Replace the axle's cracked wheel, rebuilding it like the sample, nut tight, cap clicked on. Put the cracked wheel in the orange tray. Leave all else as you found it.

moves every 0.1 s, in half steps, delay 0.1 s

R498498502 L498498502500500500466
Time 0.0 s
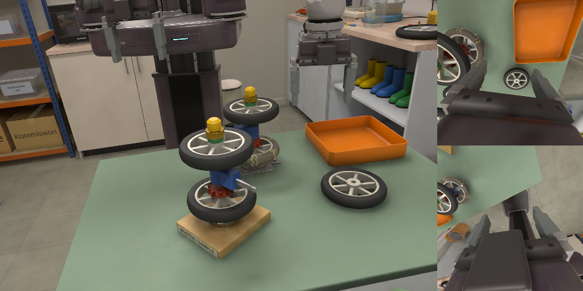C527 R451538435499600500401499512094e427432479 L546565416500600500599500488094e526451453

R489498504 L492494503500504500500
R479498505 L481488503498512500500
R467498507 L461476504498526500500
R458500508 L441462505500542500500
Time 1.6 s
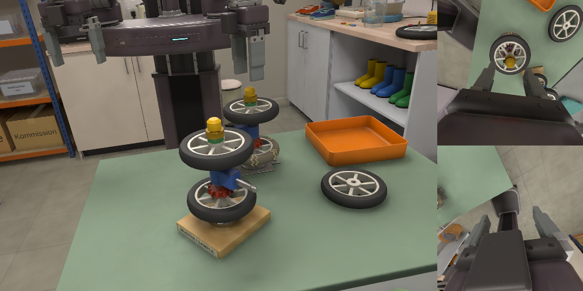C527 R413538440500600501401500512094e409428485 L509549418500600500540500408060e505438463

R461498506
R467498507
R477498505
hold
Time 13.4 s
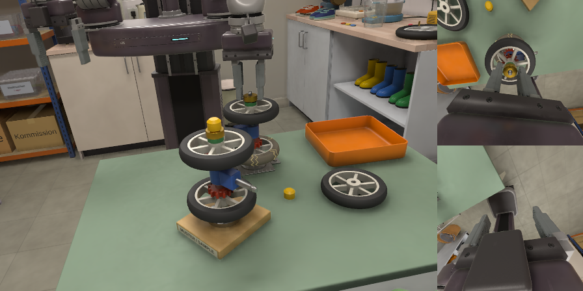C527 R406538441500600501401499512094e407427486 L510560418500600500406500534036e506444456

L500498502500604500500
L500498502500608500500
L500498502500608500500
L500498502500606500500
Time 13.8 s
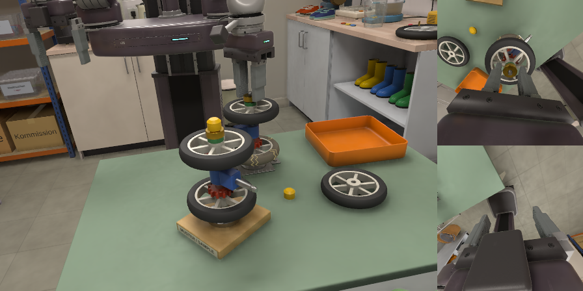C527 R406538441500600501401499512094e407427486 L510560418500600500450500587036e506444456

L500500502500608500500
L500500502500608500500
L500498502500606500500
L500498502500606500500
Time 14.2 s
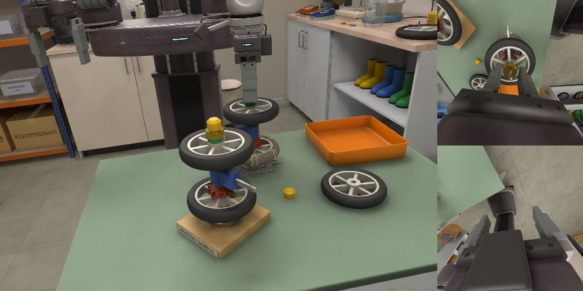C527 R406538441500600501401499512094e407427486 L510560418500600500529500596036e506444456

L500498502500608500500
L500498502500608500500
L500498502500606500500
L500498502500608500500
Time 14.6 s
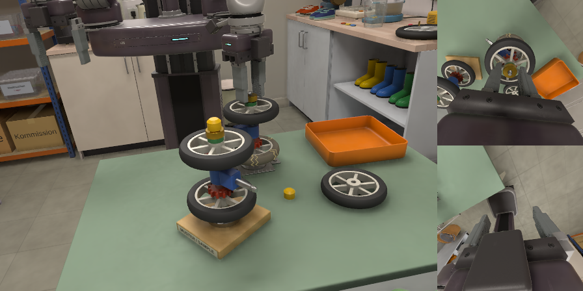C527 R406538441500600501401499512094e407427486 L510560418500600500593500536036e506444456

L500498502500608500500
L500498502500608500500
L500498502500608500500
L500498502500608500500
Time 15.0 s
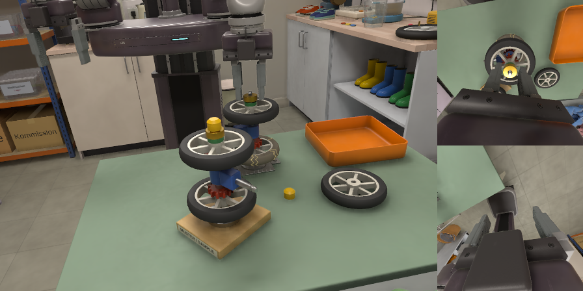C527 R406538441500600501401499512094e407427486 L510560418500600500593500465036e506444456

L500498502498606500500
L500498502498606500500
L500498502500608498500
L500498502500608498500
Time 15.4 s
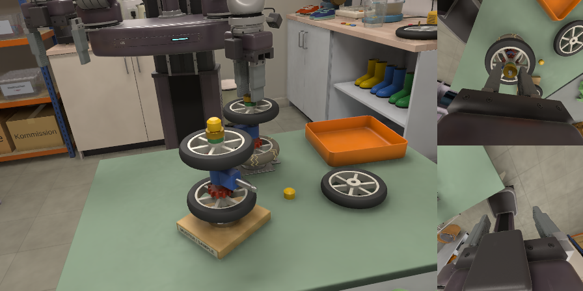C527 R406538441500600501401499512094e407427486 L510560418500600500539500408036e506444456

L500498502500608500500
L500498502500608500500
L500498502500606500500
L500498502500600500500
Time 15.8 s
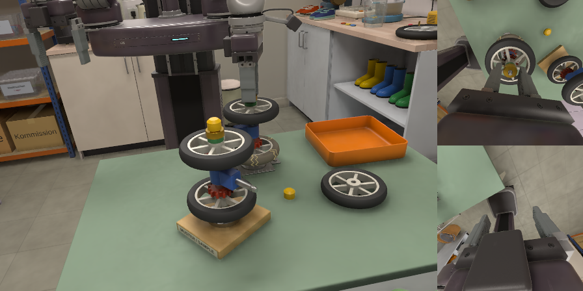C527 R406538441500600501401499512094e407427486 L510560418500600500460500409036e506444456

L500500502498562500500
L500500502498522500500
L500498502
hold
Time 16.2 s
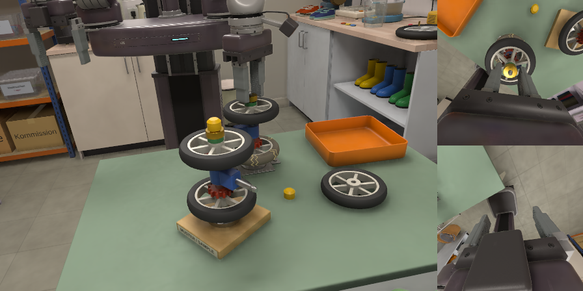C527 R406538441500600501401499512094e407427486 L510560418500600500428500431036e506444456

L500498502500492500474
L500498502500454500500
L500498502500414500500
L500498502500396500500
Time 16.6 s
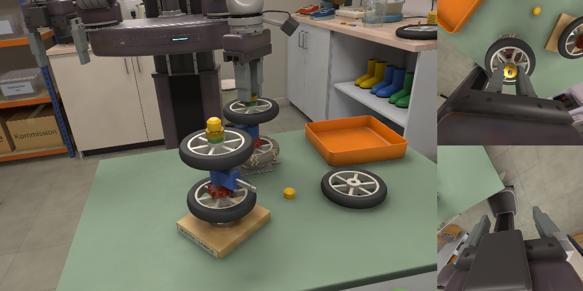C527 R406538441500600501401499512094e407427486 L510560418500600500446500416028e506444456

L500498502500392500500
L500498502500392502500
L500498502500392502500
L500498502500390500500
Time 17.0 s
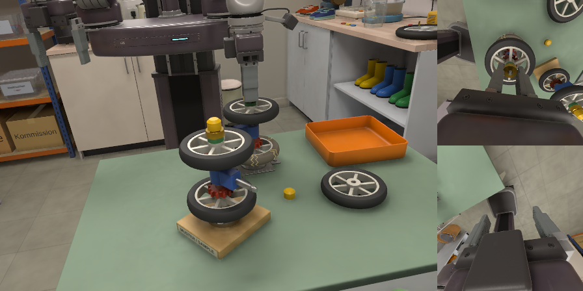C527 R406538441500600501401499512094e407427486 L510560418500600500525500403028e506444456

L499498504500394500500
L499498504500392500500
L499498504500394500500
L499498504500394500500
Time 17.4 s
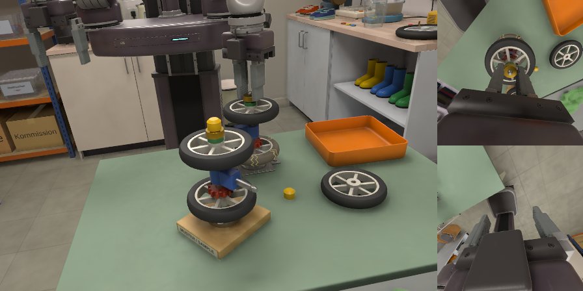C527 R406538441500600501401499512094e407427486 L510560418500600500587500451028e506443456

L499498504500390500500
L499498504500390500500
L499498504500392500500
L499498504500392500500
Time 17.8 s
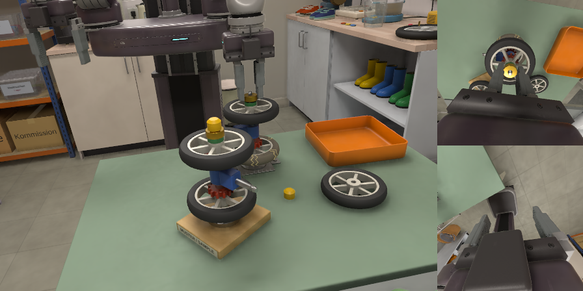C527 R406538441499600501401499512094e407427486 L510560418500600500595500531028e506443456

L499498504500394500500
L499498504500394500500
L499498504500392500500
L499498504500392500500
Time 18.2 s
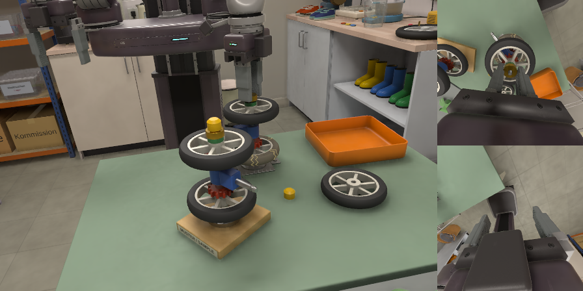C527 R406538441500600501401499512094e407427486 L510560418500600500543500590028e506443456

L499498504500394500500
L499498504500394500500
L499498504500394500500
L500498502500394500500
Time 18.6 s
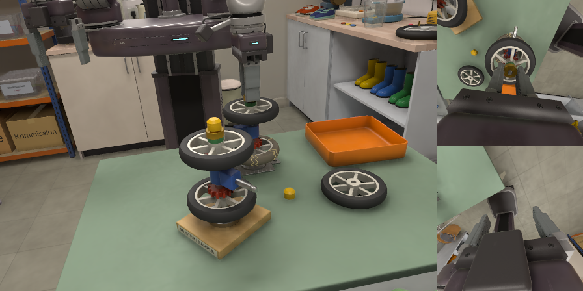C527 R406538441500600501401499512094e407427486 L510560418500600500464500593028e506443456

L500498502500392500500
L500498502498392500500
L500498502498400500500
L500498502500438500500
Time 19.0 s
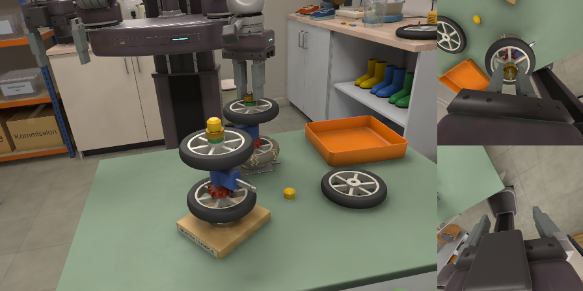C527 R406538441500600501401499512094e407427486 L510560418500600500407500538028e506443456

L500498502500478500500
hold
hold
L500498502500546500510
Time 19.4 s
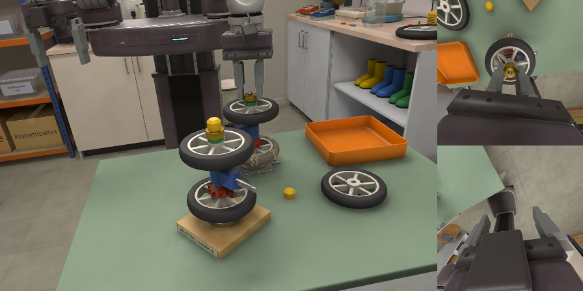C527 R406538441500600501401499512094e407427486 L510560418500600500402500520028e506443456

L500498502500592500508
L500498502500606500500
L500498502500606500500
L500498502500606500500
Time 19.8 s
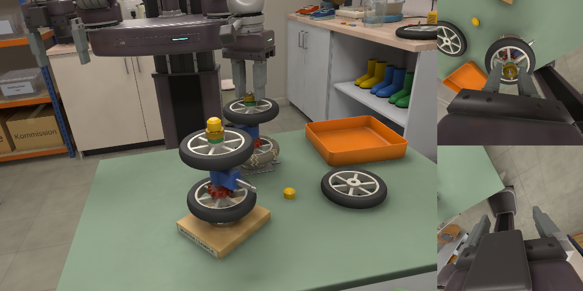C527 R406538441500600501401499512094e407427486 L510560418500600500434500575036e506443456

L500498502500608500500
L500498502500610500500
L500498502500608500500
L499498504500608500500
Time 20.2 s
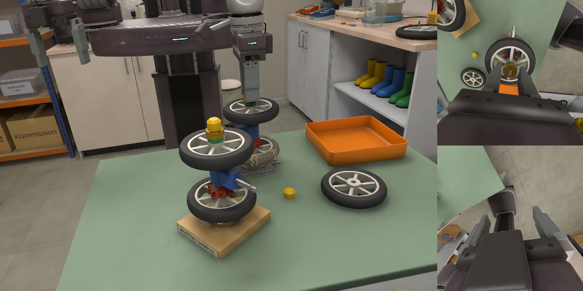C527 R406538441500600501401499512094e407427486 L510560418500600500510500600036e506443456

L500498502500606500500
L500498502500606500500
L500500502500606500500
L500500502500608500500
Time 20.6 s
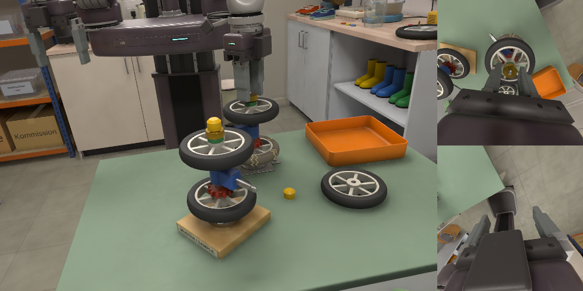C527 R406538441500600501401499512094e407427486 L510560418500600500579500562036e506443456

L500498502500608500500
L500498502500606500500
L500498502500606500500
L500498502500606500500
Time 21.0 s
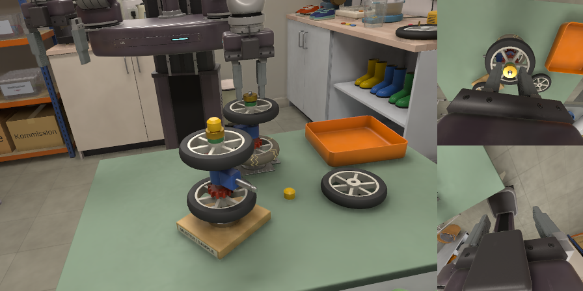C527 R406538441500600501401499512094e407427486 L510560418500600500599500485036e506443456

L500498502498608500500
L500498502498608500500
L500498502500606498500
L500498502500610498500
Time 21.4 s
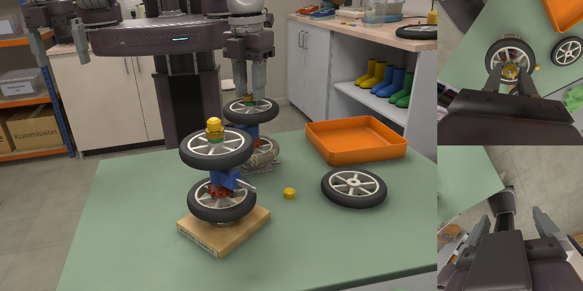C527 R406538441500600501401499512094e407427486 L510560418500600500557500418036e506443456

L500498502500608500500
L500498502500608500500
L500498502500606500500
L500498502500606500500
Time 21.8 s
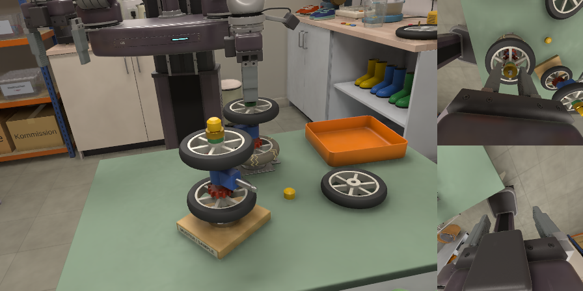C527 R406538441500600501401499512094e407427486 L510560418500600500478500402036e506443456

L500498502498598500500
L500498502498562500500
L500498502500522500500
hold
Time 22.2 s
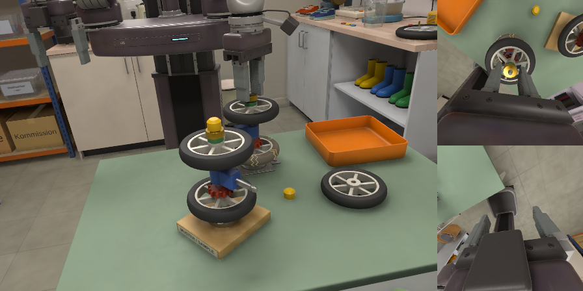C527 R406538441500600501401499512094e407427486 L510560418500600500428500430036e506443456

hold
L500498502500454500474
L500498502500410500500
L500498502500394500500
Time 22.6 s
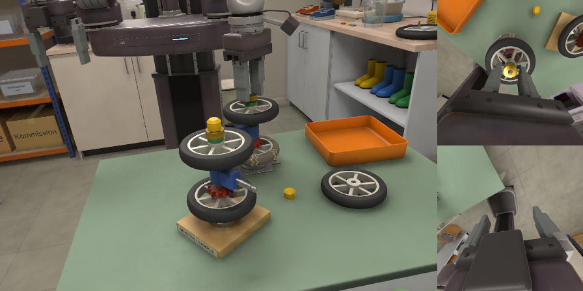C527 R406538441500600501401499512094e407427486 L510560418500600500446500416028e506443456

L500498502500390500500
L500498502500392500500
L500498502500394500500
L500498502500392500500
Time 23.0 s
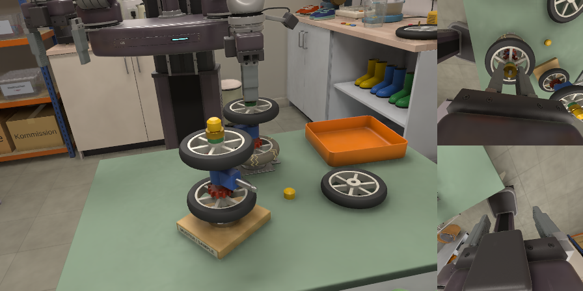C527 R406538441500600501401499512094e407427486 L510559418500600500525500403028e506443456

L500498502500392500500
L500498502500390500500
L499498504500392500500
L499498504500392500500
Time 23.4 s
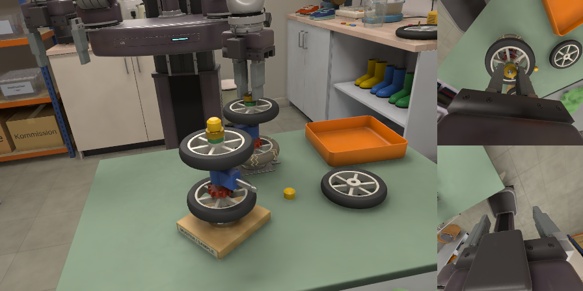C527 R406538441500600501401499512094e407427486 L510559418500600500588500452028e506443456

L499498504500394500500
L499498504500394500500
L500498502500392500500
L500498502500392500500
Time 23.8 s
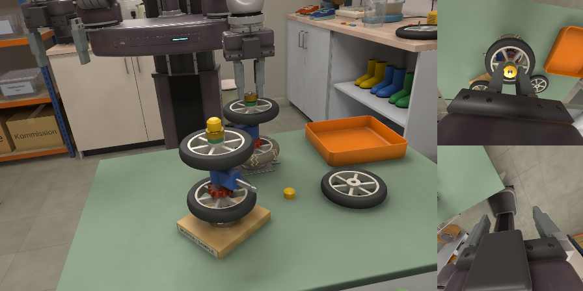C527 R406538441500600501401499512094e407427486 L510559418500600500595500531028e506443456

L500498502500394500500
L499498504500392500500
L499498504500392500500
L499498504500394500500
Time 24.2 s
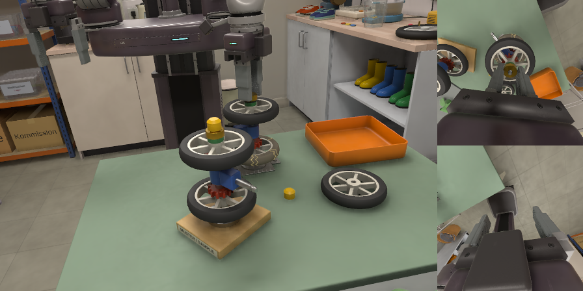C527 R406538441500600501401499512094e407427486 L510559418500600500543500590028e506443456

L499498504500392500500
L499498504500390500500
L499498504500392500500
L499498504500392500500
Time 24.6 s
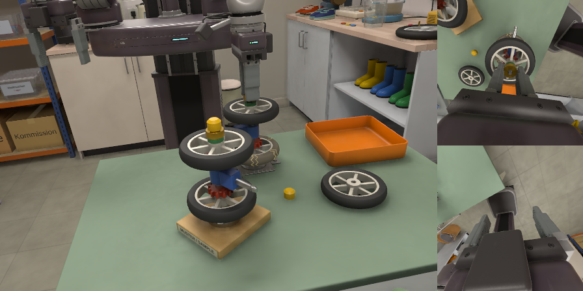C527 R406538441500600501401499512094e407427486 L510559418500600500464500593028e506443456

L499498504500392500500
L499498504500394500500
L499498504500400500500
L499498504500438500500
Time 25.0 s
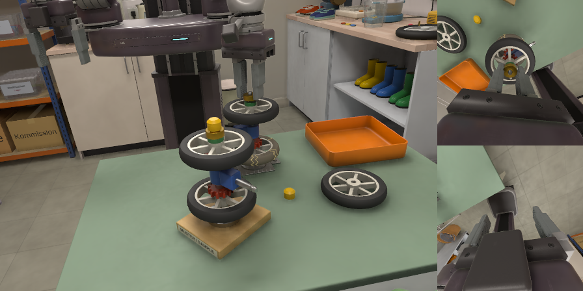C527 R406538441500600501401499512094e407427486 L510559418500600500408500538028e506443456

L499498504500478500500
hold
hold
L499498504500546500510
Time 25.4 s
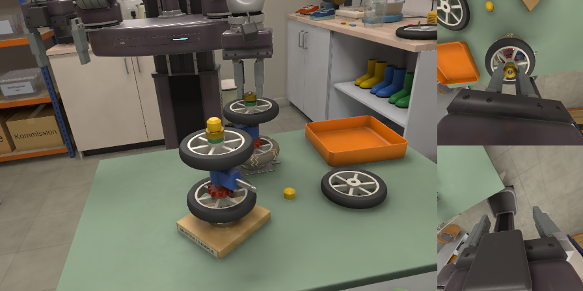C527 R406538441500600501401499512094e407427486 L510559418500600500402500520028e506443456

L499498504500592500508
L500498502500608500500
L500498500500608500500
L500500500500608500500
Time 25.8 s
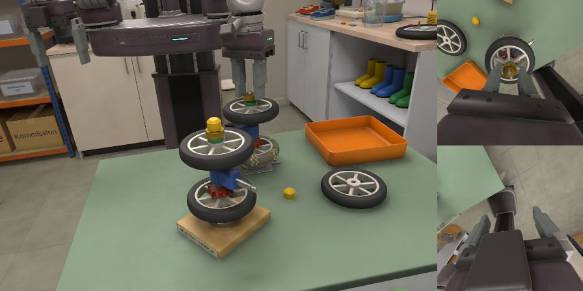C527 R406538442500600501401499512094e407427486 L510559418500600500433500575036e506443456

L500500502500608500500
L500498502500608500500
L500496502500606500500
L500498502500608500500
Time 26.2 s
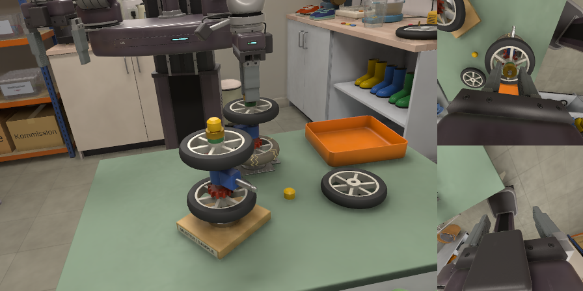C527 R406538441500600501401499512094e407427486 L510559418500600500509500600036e506443456

L500498502500606500500
L500498502500606500500
L500498502500608500500
L500498502500608500500
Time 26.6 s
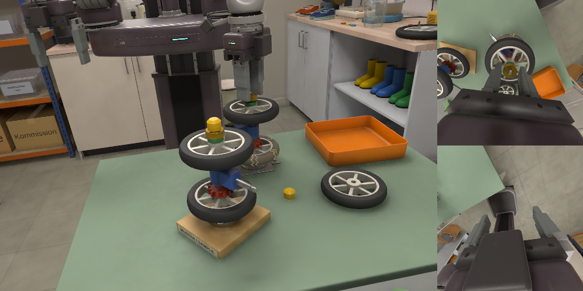C527 R406538441500600501401499512094e407427486 L510559418500600500579500561036e506443456

L500498502500606500500
L500500502500608500500
L500500502500608500500
L500498502500608500500
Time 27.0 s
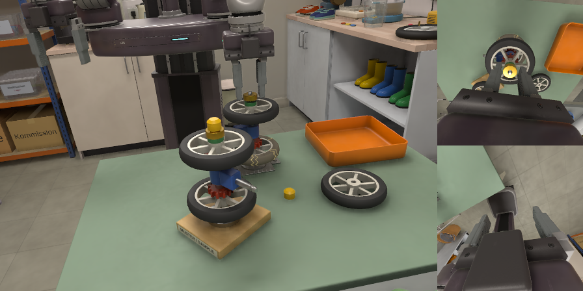C527 R406538441500600501401499512094e407427486 L510559418500600500599500485036e506443456

L500498502500608500500
L500498502498608500500
L500498502498606500500
L500498502500606498500
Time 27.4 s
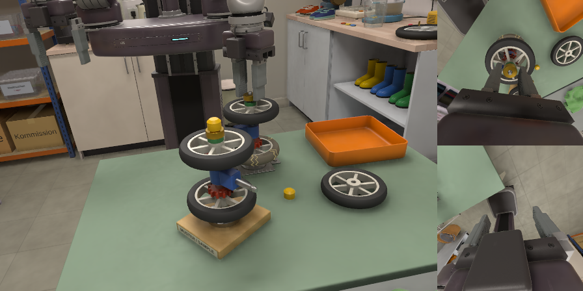C527 R406538441500600501401499512094e407427486 L510559418500600500556500417036e506443456

L500498502500606498500
L500498502500608500500
L500498502500608500500
L500498502500608500500
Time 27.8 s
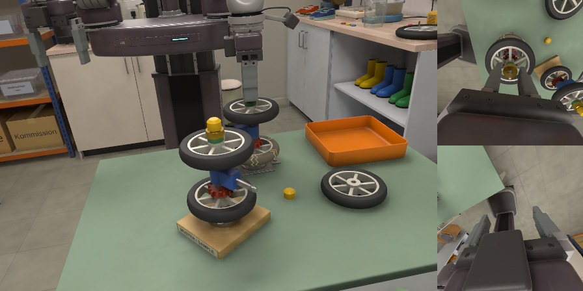C527 R406538441500600501401499512094e407427486 L510559418500600500479500402036e506443456

L500498502500602500500
L500498502498562500500
hold
L500498502500502500500
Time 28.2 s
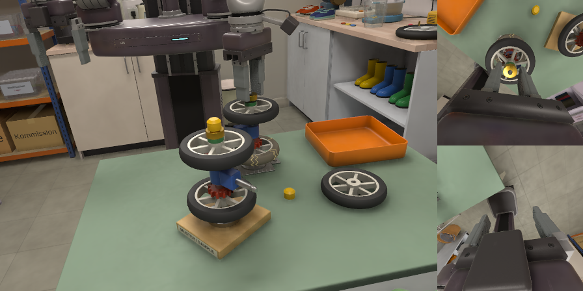C527 R406538441500600501401499512094e407427486 L510559418500600500428500430036e506443456

hold
hold
L500498502500454500474
L499498504500410500500
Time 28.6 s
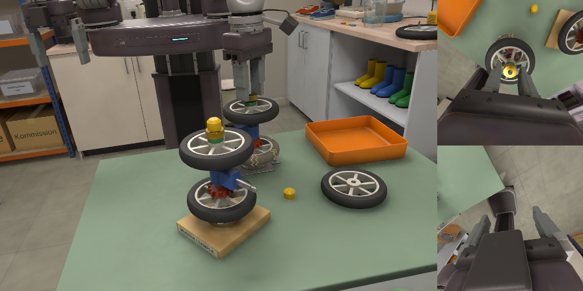C527 R406538441500600501401499512094e407427486 L510559418500600500431500427034e506443456

L499498504500394500500
L499498504500394500500
L499498504500390500500
L499498504500392500500
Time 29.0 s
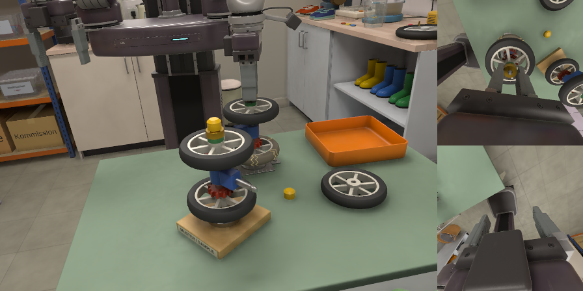C527 R406538441500600501401499512094e407427486 L510559418500600500504500400028e506443456

L500498502500392500500
L500498502500394500500
L500498502498392500500
L500498502500392500500
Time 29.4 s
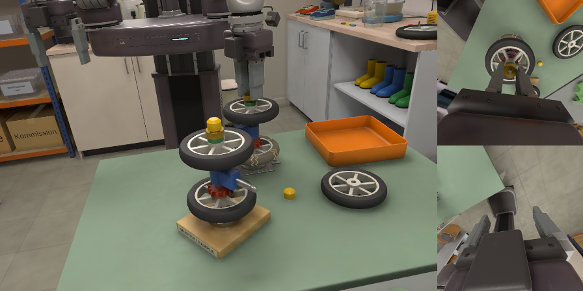C527 R406538441500600501401499512094e407427486 L510559418500600500582500443028e506443456

L500498502500392500500
L500498502500392500500
L500498502500392500500
L500498502498394500500
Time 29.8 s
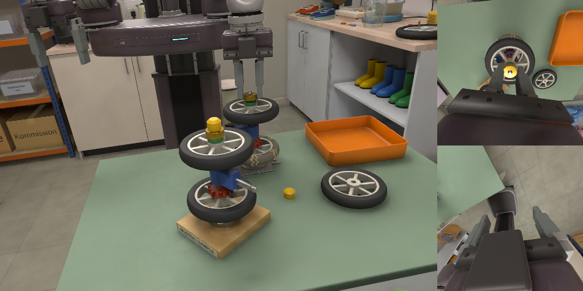C527 R406538441500600501401499512094e407427486 L510559418500600501598500520028e506443456

L500498502498392500500
L500498502500392500500
L500498502500390502500
L500498502500394502500
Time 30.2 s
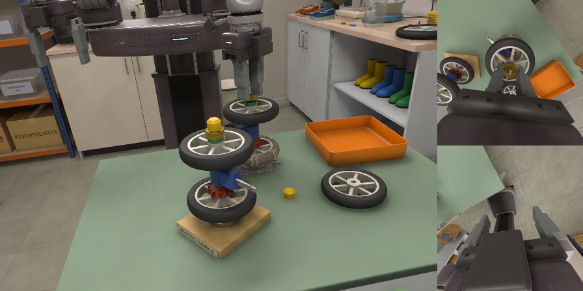C527 R406538441500600501401499512094e407427486 L510559418500600500560500580028e506443456

L500498502500392500500
L500498502500390500500
L500498502500392500500
L499498504500392500500
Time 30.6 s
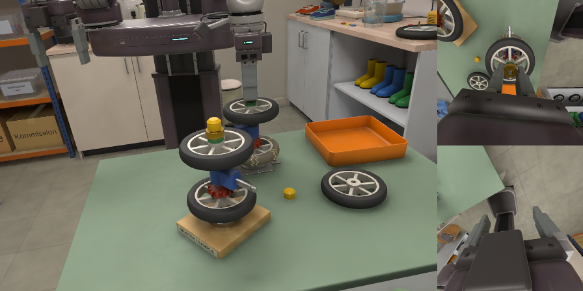C527 R406538441500600501401499512094e407427486 L510559418500600500483500599028e506443456

L499498504500392500500
L499498504500394500500
L499498504500394500500
L499498504500400500500
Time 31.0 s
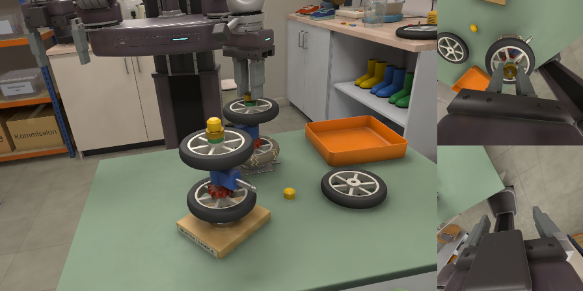C527 R406538441500600501401499512094e407427486 L510559418500600500417500555028e506443456

L499498504500438500500
L499498504500478500500
L499498504500496500500
hold
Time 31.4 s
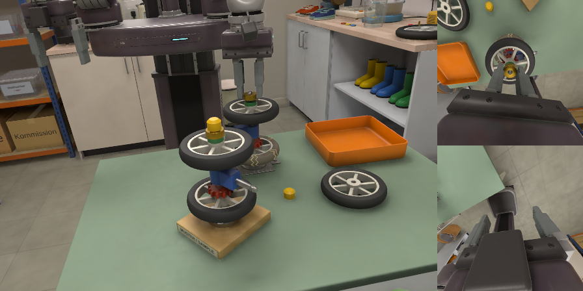C527 R406538441500600501401499512094e407427486 L510559418500600500402500520028e506443456

L499498504500508500510
L499498504500546500508
L500498502500586500500
L500500500500606500500
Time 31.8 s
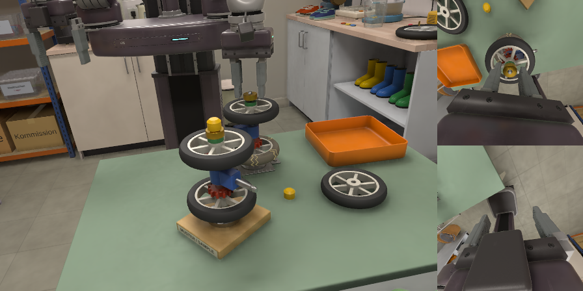C527 R406538442500600501401499512094e407427486 L510559418500600500410500543036e506443456

L500500500500608500500
L500498502500606500500
L499498504500606500500
L500498502500606500500
